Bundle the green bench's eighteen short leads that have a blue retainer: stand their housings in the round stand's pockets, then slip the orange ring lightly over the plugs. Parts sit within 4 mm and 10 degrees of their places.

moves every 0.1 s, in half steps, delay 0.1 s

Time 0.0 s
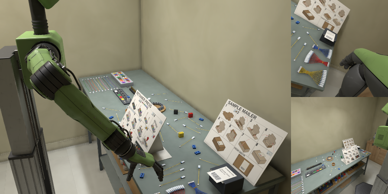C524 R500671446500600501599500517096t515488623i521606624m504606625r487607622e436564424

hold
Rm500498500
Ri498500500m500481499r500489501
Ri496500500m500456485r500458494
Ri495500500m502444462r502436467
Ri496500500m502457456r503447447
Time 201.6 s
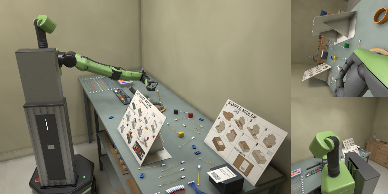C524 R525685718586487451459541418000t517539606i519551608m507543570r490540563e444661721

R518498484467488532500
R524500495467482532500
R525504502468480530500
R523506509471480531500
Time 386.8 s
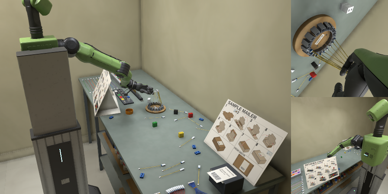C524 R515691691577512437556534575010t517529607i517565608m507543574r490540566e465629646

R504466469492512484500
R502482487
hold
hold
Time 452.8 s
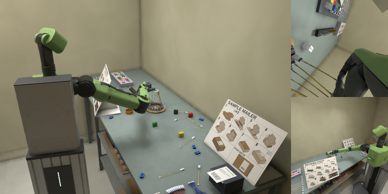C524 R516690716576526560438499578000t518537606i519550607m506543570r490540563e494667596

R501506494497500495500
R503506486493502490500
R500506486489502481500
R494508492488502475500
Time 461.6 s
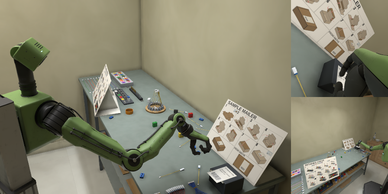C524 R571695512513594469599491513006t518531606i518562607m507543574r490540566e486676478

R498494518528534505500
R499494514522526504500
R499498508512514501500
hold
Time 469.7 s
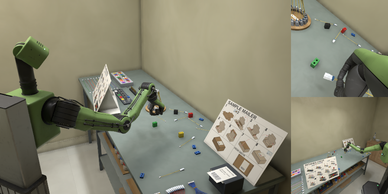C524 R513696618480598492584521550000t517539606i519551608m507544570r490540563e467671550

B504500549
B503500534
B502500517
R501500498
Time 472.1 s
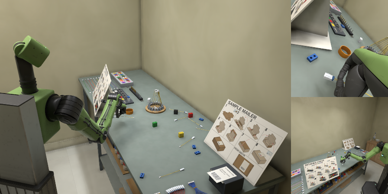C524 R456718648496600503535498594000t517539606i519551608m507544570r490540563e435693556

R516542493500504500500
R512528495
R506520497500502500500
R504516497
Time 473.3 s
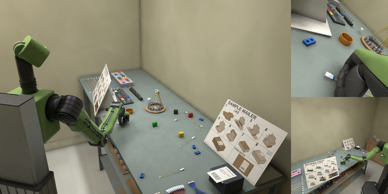C524 R461729646496600503539498592000t517539606i519551608m507544570r490540563e437696552

Rt500496500i500504500
Rt500494500i499507500
Rt500493501i498510500m500500502r500500502
Rt501496501i499507500
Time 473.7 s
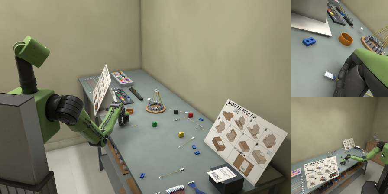C524 R461730646496600503539498592000t517535606i519555608m507544570r490540563e437696552

Rr500500503
Rm499500502
hold
hold
hold
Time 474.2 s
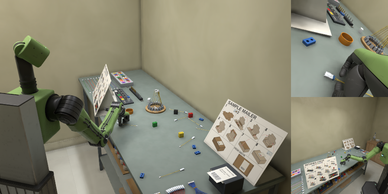C524 R461729646496600503539498592007t518531607i518562608m506544574r490540566e437696552

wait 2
R500494500
R500486500
R500478500
R500472500503500499500
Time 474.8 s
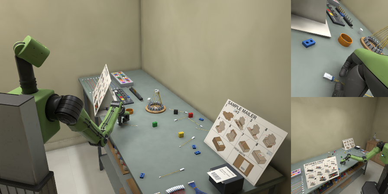C524 R461728646496600503539498592007t518531607i518562608m506544574r490540566e437696552

R500460500
R498450499
R500440500501500498500
R500444500
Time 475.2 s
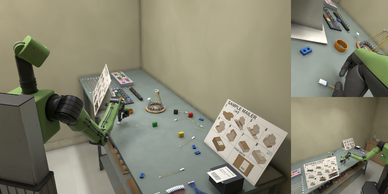C524 R460719646497600505539497592007t518531607i518562608m506544574r490540566e437695553

R500462500
R498488499500500500500
hold
hold
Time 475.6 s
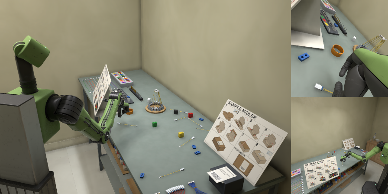C524 R461712646497600505539496592007t518531607i518562608m506544574r490540566e438693555

R527502492501506498500t499497500i499503500
R556504481501510494500
R581504470501514489500
R593502465501518489500
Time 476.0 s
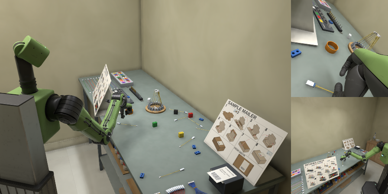C524 R468713643501600506543494590010t517529607i517565608m506544574r490540566e441693553

R587498466501516489500
R569498470500512491500
R539498483
R515498494501502498500
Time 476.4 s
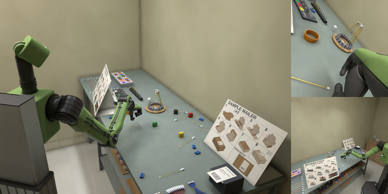C524 R484713637508600506551491585011t517529607i517565608m506544574r490540566e450694547

hold
R501500498500500500500
hold
hold
hold
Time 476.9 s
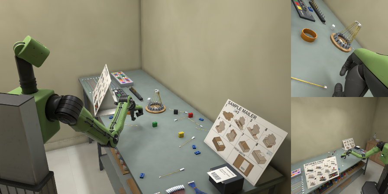C524 R486712637509599506552490585011t517529607i517565608m506544574r490540566e451694547

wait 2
R491518509501504507500
R484540516501510514500
R484552516501510514500
R487554511501506510500
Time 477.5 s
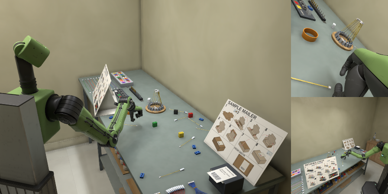C524 R484716638504600506556493583011t517529607i517565608m506544574r490540566e450694548

R493550505499502506500
R497540501
R499528502
R500520500
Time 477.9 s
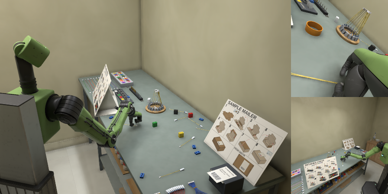C524 R482727640499600506558496581011t517529607i517565608m506544574r490540566e448695548

R500514500
R500510500
R498508499
Rt501500500
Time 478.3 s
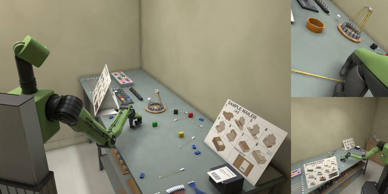C524 R482730640499600506558496581011t517529606i517565608m506544574r490540566e448695547

Ri500500499
hold
Rt501504501i501495500
R500502500
R502498501
Rt500503500i500495500
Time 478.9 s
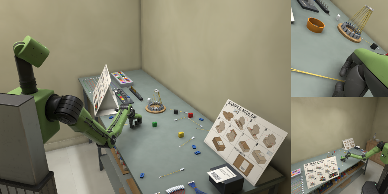C524 R482730640499600506558496581007t517531606i518562608m506544574r490540566e448695547

Rt500502500i500495500
Rt500502500i500495500
Rt500502500i501494500
Rt500503500i501494499
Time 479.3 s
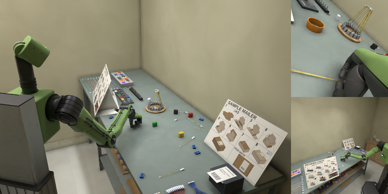C524 R482730640499600506558496581001t518535606i518557608m506544574r490540566e448695547

Rt500503500
Rt500503500
Rt500503500
Rt500504500
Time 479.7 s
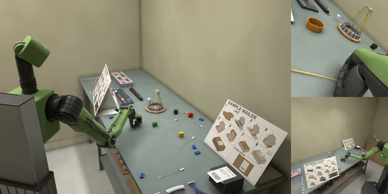C524 R482730640499600506558496581000t518538607i519552608m506544574r490540566e448695547

Rt500505500
Rt500501499i500498499r500500499
Rm500500498r500500498
Rr500500497
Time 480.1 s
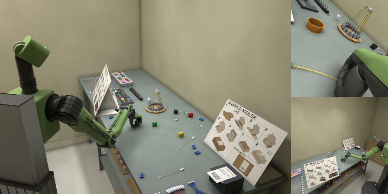C524 R482729640499600506558496581000t517540607i519553608m506544574r490540566e448695547

Rt500502499m500500497
R499498502t500502499i500498499
R499492502
R500486500
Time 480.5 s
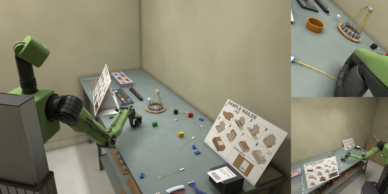C524 R482730640499600506558496581000t517539607i519552608m506544571r490540563e448695547

R500480500
R500478500
R500468500503500499500
R500458500
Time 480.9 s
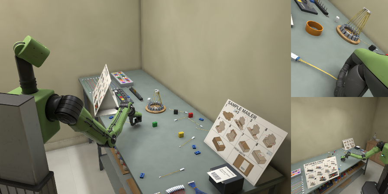C524 R482726640499600506558496581000t517539607i519552608m506544570r490540563e448694548

R500442500501502498500
R500428500501500498500
R505414498503500495500
R516402493506498490500
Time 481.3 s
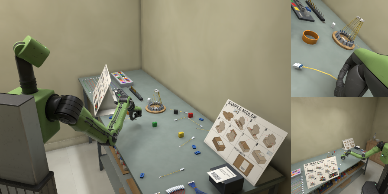C524 R482714640501600507558494581000t517539607i519552608m506544570r490540563e450693550

R535402478507494479500
R554408464510492466500
R569424449507490458500
R575438439501490453500
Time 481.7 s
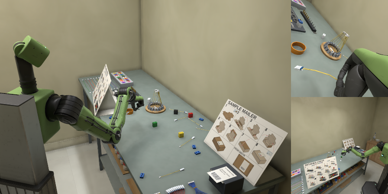C524 R490694636515598513553480582000t517539607i519552608m506544570r490540563e456690549

R577456431495490451500
R579472425489490450500
R578488422482490451500
R577498419478490453500
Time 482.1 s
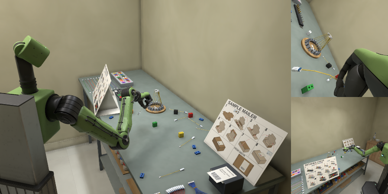C524 R508683622547587514537466587000t517539607i519552608m506544570r490540563e468690534

R574506420475490454500
R573510419471490457500
R571514423468490459500
R570514424467490461500
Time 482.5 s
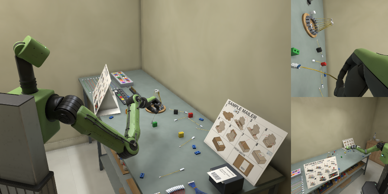C524 R525683604574568504519473594000t517539607i519552608m506544570r490540563e481686513

R569512426466488463500
R567506430465486464500
R563502437464486466500
R557496447465484469500
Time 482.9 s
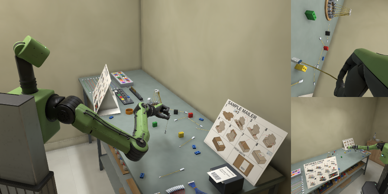C524 R540685588590544497505495600000t517539607i519552608m506544570r490540563e492671493

R545492464470486476500
R531490476477488483500
R516494488487492490500
hold
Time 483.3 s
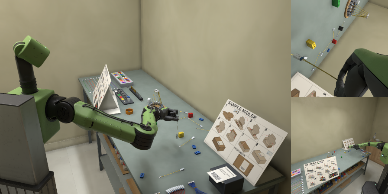C524 R551682580596527500496517599000t517539607i519552608m506544570r490540563e500649485

hold
hold
B503500504
B512500515
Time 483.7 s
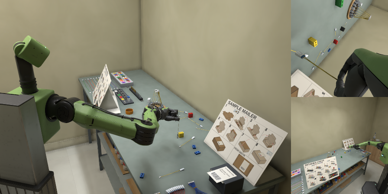C524 R551682579597525501495519598000t517539607i519552608m506544570r490540563e500646485

B525501531
R499504509 B539502546
B549503558
R497504508 B556503565
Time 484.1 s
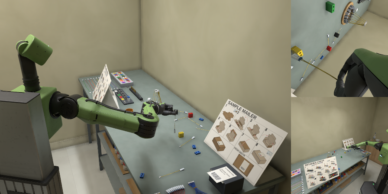C524 R548681596597525507488518598000t517539607i519552608m506544570r490540563e503647505

B559504570
R497498500 B560504571
B557504567
B551503559
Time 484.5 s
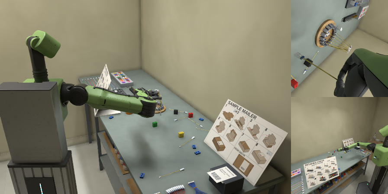C524 R525682661593525528467519592000t517539607i519552608m506544570r490540563e503648555

B542502549
B531501535
B517501520
R503496493
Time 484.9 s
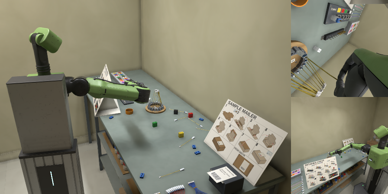C524 R502683700588525541454519587000t517539607i519552608m506544570r490540563e496648592

R504496492
hold
R500500500
hold
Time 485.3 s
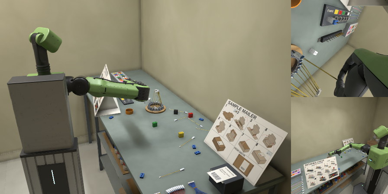C524 R501682702587525542453519586000t517539607i519552608m506544570r490540563e495647595

hold
hold
R502500503501496502500
R505502514501492502500
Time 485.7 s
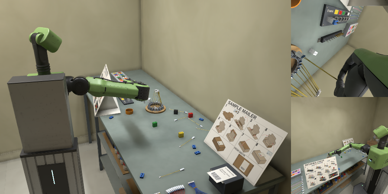C524 R500682702587525542453519586000t517539607i519552608m506544570r490540563e495646595

R507504524502488503500
R510506532505482507500
R515506538506474508500
R518506539509470509500
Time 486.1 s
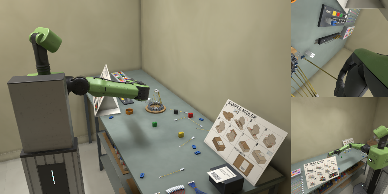C524 R501683706583526549446516583000t517539607i519552608m506544570r490540563e495647595

R520504535510466510500
R518502526510466510500
R519502516509468509500
R519504506509470506500
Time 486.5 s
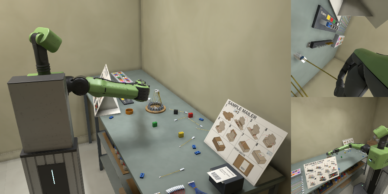C524 R505684715566528570426506567000t517539607i519552608m506544570r490540563e495648595

R520506498506476505500
R520508493505484504500
R519512492
R516512491500496500500
